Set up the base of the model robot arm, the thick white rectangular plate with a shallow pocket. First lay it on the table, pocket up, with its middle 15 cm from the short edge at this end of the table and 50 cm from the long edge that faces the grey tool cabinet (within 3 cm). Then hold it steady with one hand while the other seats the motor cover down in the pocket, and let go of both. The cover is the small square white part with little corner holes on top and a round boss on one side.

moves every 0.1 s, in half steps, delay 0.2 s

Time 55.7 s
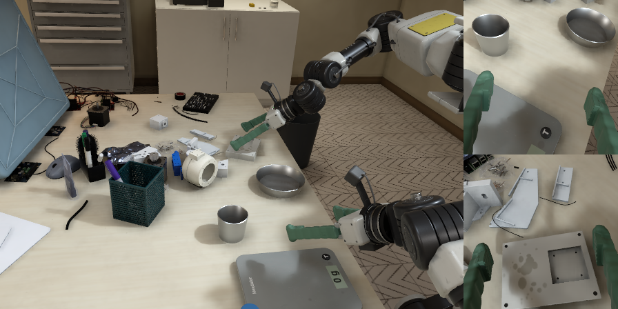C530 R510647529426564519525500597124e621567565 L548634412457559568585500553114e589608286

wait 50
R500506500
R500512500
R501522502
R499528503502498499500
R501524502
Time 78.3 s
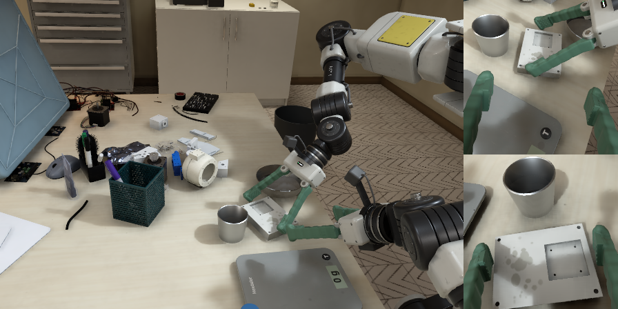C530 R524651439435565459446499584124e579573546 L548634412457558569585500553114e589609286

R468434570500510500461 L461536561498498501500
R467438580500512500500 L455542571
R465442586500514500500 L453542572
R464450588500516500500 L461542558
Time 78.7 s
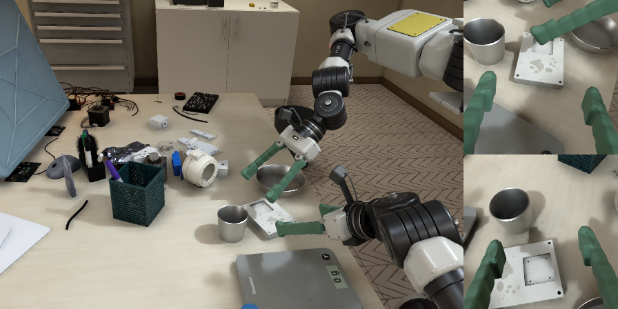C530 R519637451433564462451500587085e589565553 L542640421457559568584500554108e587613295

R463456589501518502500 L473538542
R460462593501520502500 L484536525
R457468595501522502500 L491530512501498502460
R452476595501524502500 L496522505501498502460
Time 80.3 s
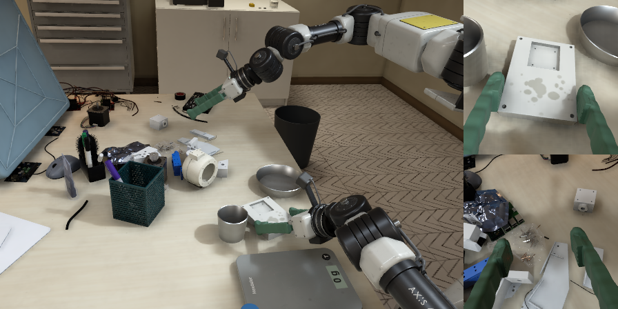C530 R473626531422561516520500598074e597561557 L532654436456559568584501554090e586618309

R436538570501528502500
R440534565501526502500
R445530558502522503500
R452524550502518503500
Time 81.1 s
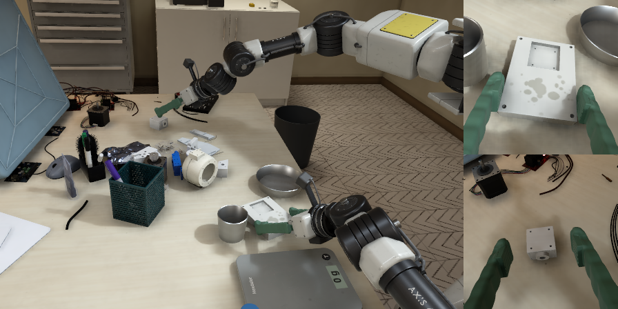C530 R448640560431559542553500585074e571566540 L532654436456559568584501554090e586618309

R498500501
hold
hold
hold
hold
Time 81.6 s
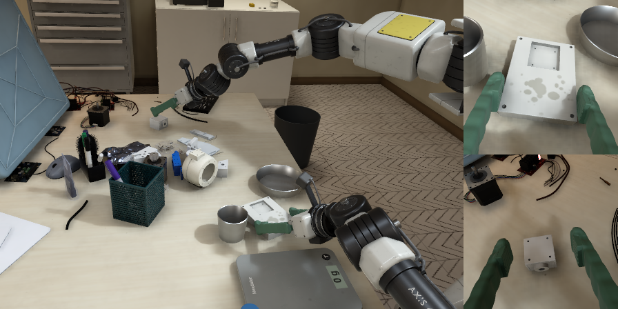C530 R445640563432558545555500584074e569567538 L532654436456559568584501554090e586618309

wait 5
R494506501
R487512505
R479520507
R475528509499500498500
R474532507
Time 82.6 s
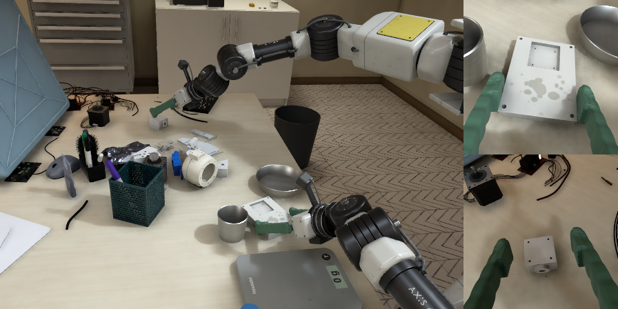C530 R444642563432558544555500584074e567568536 L532654436456559568584501554090e586618309

R481532506
R490528503
R498524501
R500518500
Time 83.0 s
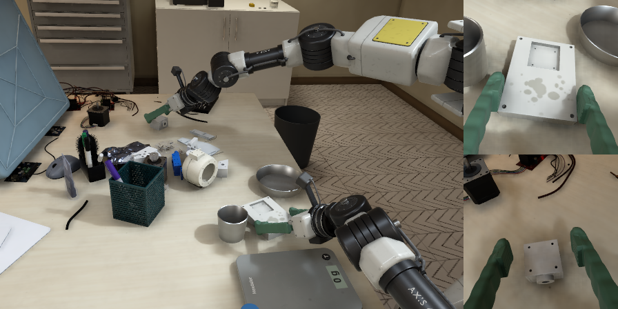C530 R438648565433559544555500584074e561573529 L532654436456559568584501554090e586618310

R498510501
hold
hold
R502500499500500500460
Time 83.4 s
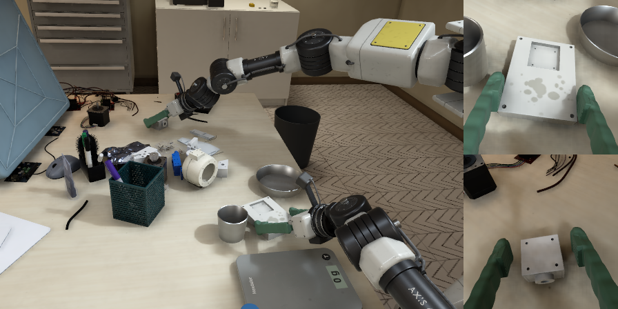C530 R438653565432559544555500584074e560576527 L532654436456559568584501554090e586618309

R500500500500500500460
R500500500500500500460
R500502500500500500460
R501500502500500500460
R500500500500500500460
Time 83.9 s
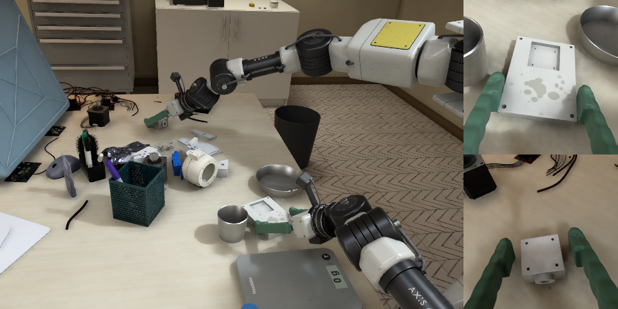C530 R438653565432559544555500584069e560576527 L532654436456559568584501554090e586618309

R500500500500500500490
R500500500500500500490
R500500500500500500490
hold
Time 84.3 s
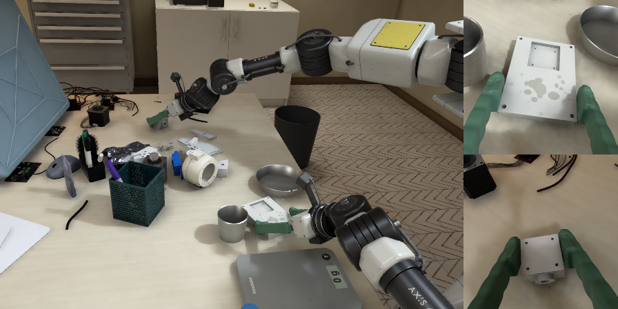C530 R438653565432559544555500584045e560576527 L532654436456559568584501554090e586618309

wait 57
R500498500
R503490498
R505480493
R514464476500496500500e518466529
R523454455500492500500e530456543
R539452442500488500500e540456551
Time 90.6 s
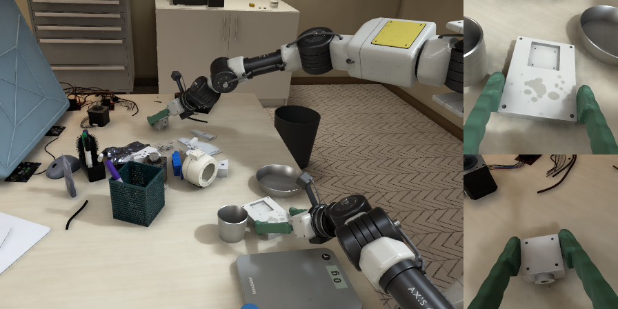C530 R439651564432559544555500584045e561575528 L532654436456559568584501554090e586618309

R546456431499486498500e547462552
R552458425499484498500
R556460423499484498500
R560460423500482500500
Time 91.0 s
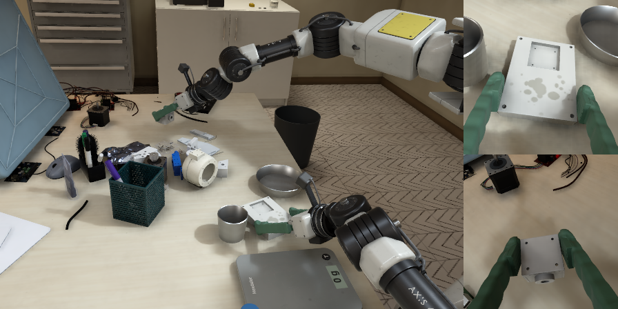C530 R446640552429559539548500588045e570565539 L532654436456559568584501554090e586618309

R564460426500482500500
R568464428499482498500
R568464428499480498500
R569466430499480498500
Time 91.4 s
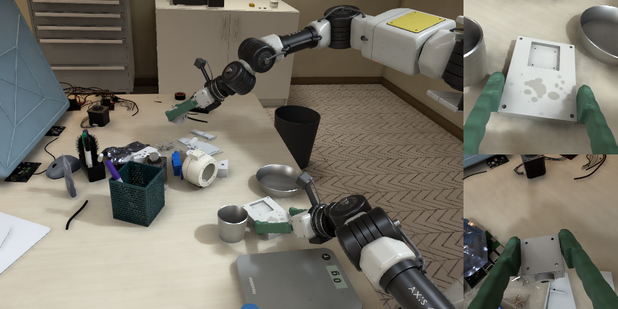C530 R460631535424558529536500593045e582562549 L532654436456559568584501554090e586618310

R570466429499480498500
R572468428500480500500
R572470428500478500500
R571476426499476498500
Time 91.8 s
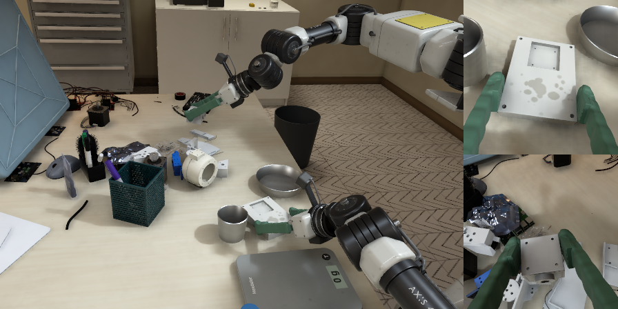C530 R475623519421559518522500598045e592561555 L532654436456559568584501554090e586618310

R567480424499476498500
R565486418499474498500
R562494413499472498500e514496504
R554506408499472498500e500494500
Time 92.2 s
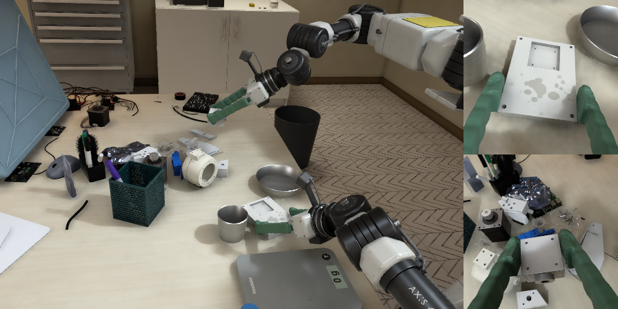C530 R491617502419558504505500600045e600561559 L532654436456559568584501554090e586618309

R548516405500472500500
R543528405500472500500
R538536408499472498500
R535546410499472498500
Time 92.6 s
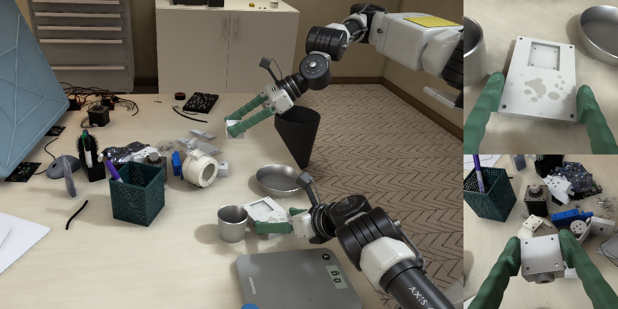C530 R503618482420559488484500599045e600560559 L532654436456559568584501554090e586618310

R535552414500474500500
R537554422498476501500e477516488
R536554429497476499500
R534552442498478501500
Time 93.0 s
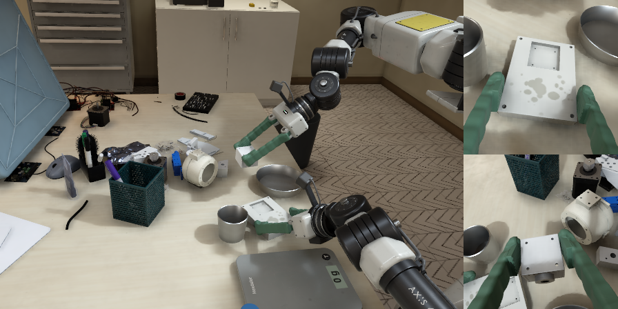C530 R511628462424559473465499594045e594563556 L532654436456559568584501554090e586618310

R532550455498480501500
R525542468498486501500
R519536480500490500500
R510526490
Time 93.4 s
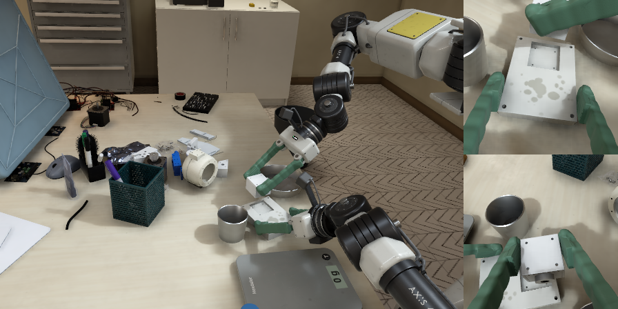C530 R519639449430559460450500587045e589568553 L532654436456559568584501554090e586618310

R503516496
R500508500
hold
hold
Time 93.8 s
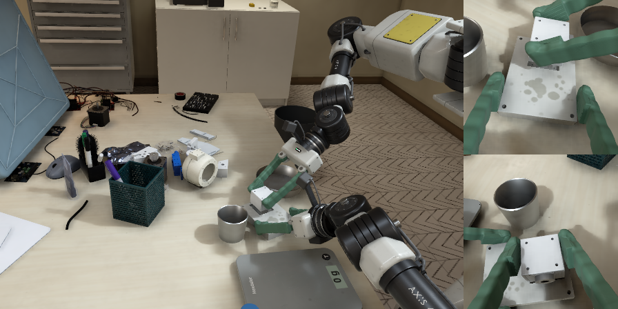C530 R521645446432559457447500585045e588572552 L532654436456559568584501554090e586618310

hold
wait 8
R500506500506498499500
R499510503511498496500
R499508503510500497500
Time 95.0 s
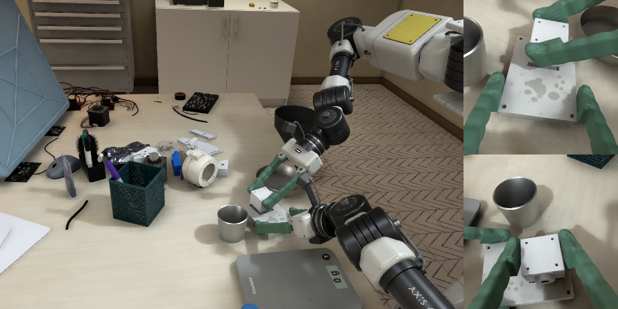C530 R521646446432559457447500585045e588572552 L532654436456559568584501554090e586618310

R498506501
R498504497
R499502494
R501502493
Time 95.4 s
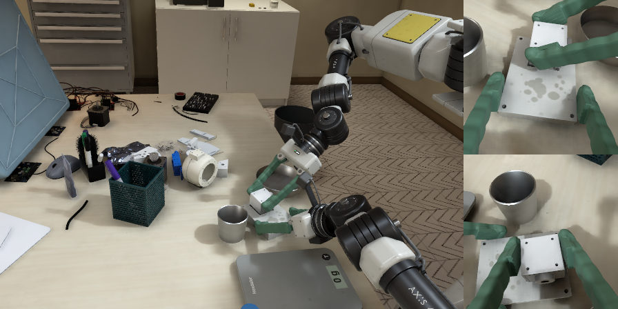C530 R521647446433563460446495584045e586571551 L532654436456559568584501554090e586618310

R501502493
R500502496496500500500
R499504498492500502500
R501508502491500500500
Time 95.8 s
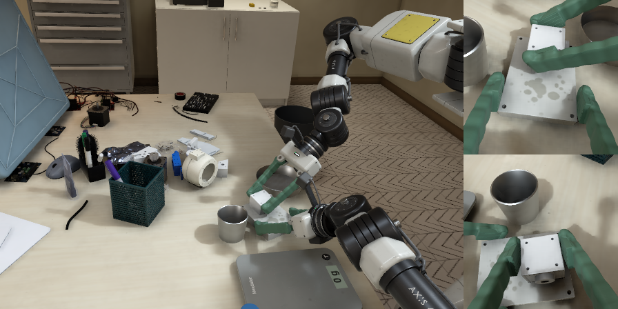C530 R521648445433563461446495584045e584571550 L532654436456559568584501554090e586618309

R500508504491500500500
R500506504494500501500
R502508503
hold
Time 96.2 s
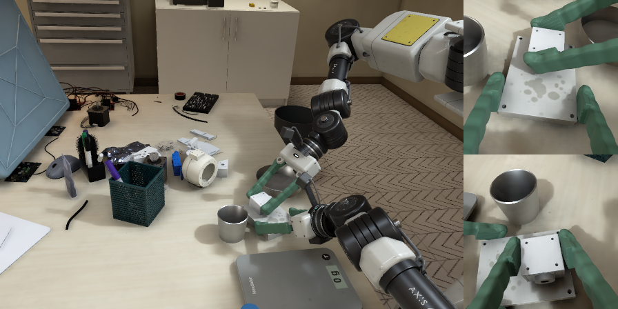C530 R521649445433560457446500584045e587573552 L532654436456559568584501554090e586618309

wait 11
R500500500500500500500
hold
hold
hold
hold
R500500500500500500525
hold
hold
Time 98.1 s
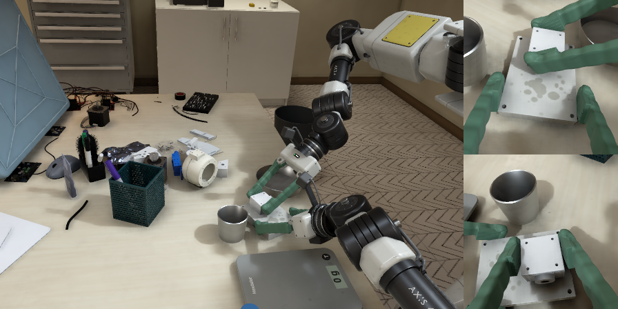C530 R521649446432559456446500584045e588574552 L532654436456559568584501554090e586618310

hold
hold
hold
L499500498500500500521
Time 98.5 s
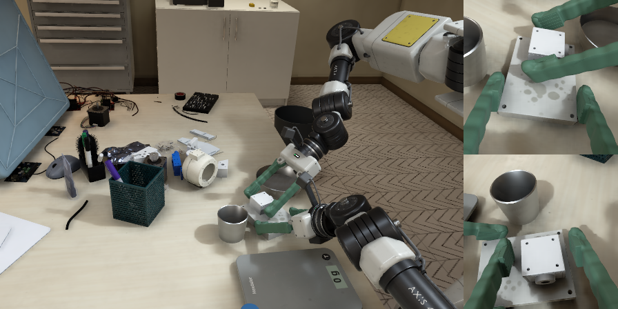C530 R521649445432559456446500584070e588574552 L532654436456559568584501554090e586618310

hold
hold
hold
hold
hold
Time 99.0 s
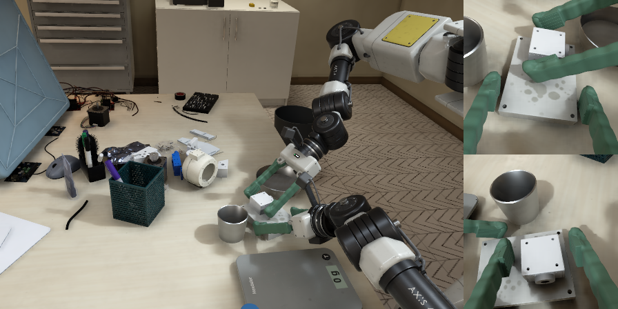C530 R521649446432559456446500584070e588574552 L532654436456559568584501554105e586618309

R499502498500500500540
R501504497500500500540
R503504494500500500540 L504500495
R505500488500500500540 L512498484
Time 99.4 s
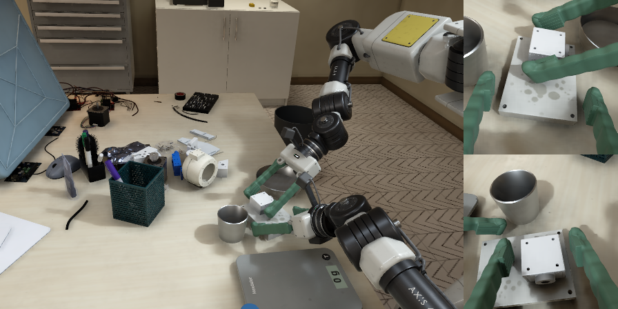C530 R521649445432559456446500584074e588574552 L532654436456559568584501554111e586618309

R505494484500500500531 L523494467
R506492483 L534488447
R506494483 L540476436
R506496483 L541456438
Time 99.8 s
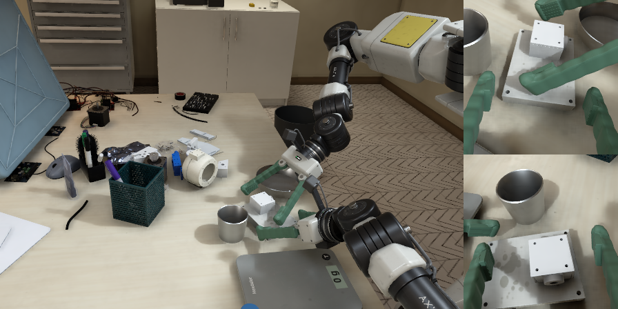C530 R522649443432559456446500584124e586575551 L536653431456559568584501554111e588618305

R505500484 L537442443
R503508489 L532434450
R502514495 L525440463
R502520499 L517456477
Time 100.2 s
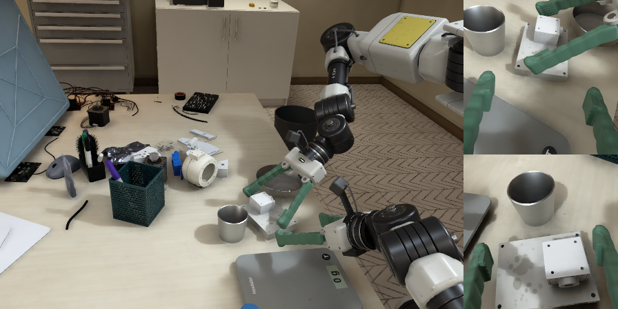C530 R523649439432559456446500584124e583575549 L544643417456558568584501554111e590615292

R500520500 L509474488
R499514498 L504488495
R500508500
R500504500
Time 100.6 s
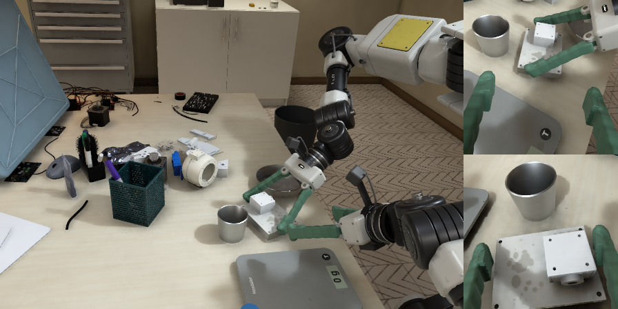C530 R523653439432559456446500584124e582578547 L548634412456558568584501554111e589608287

hold
hold
R500500500498500501460
R500500500498500501460
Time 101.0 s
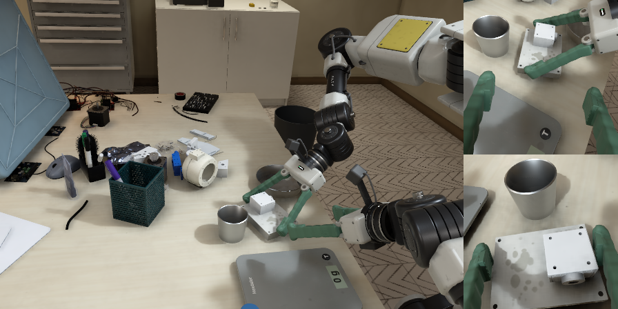C530 R523653438432559456446500584124e582579547 L548634412456559568584501554111e588608287

R501500502500500500460
hold
hold
R500500500500500500500
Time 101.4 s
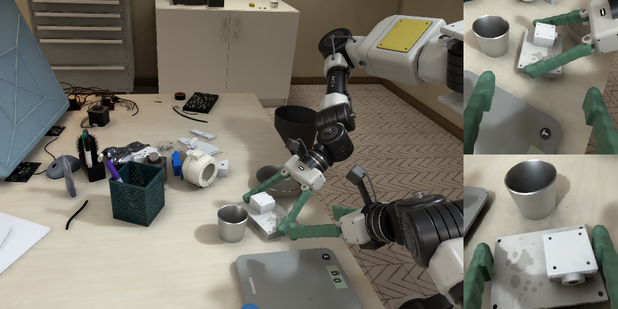C530 R523653439432559456446500584122e582579547 L548634412456559568584501554111e588608287

hold
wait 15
R498490501
R498474505500498500500
R493448516500494500500
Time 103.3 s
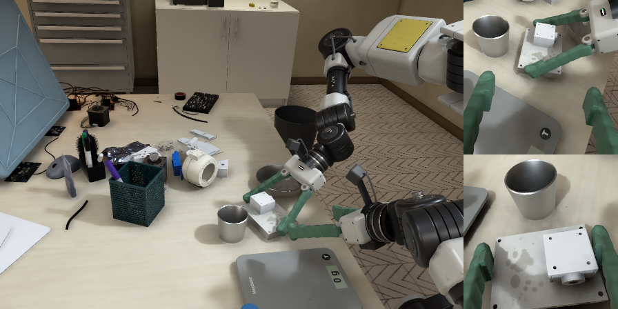C530 R523653439432559456446500584122e582579547 L548634412456559568584501554111e588608287

R488426527500490500500e539442533 L500500500
R489418545499492498500e557438541
R487418562
R488428578500502500500 L500500500
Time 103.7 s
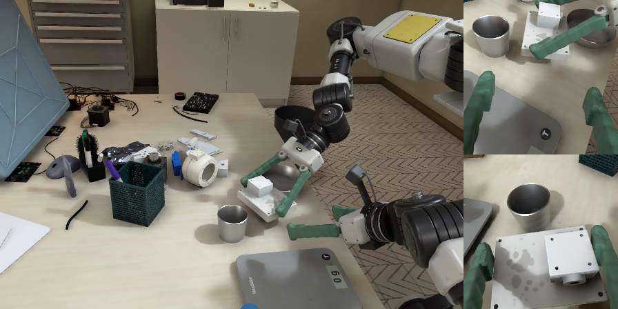C530 R521641443434558453442500581120e588571552 L548634412456559568584501554111e588608287

R490442590502510499500
R490458597500518500500
R490472602500524500500
R489484607501530502500
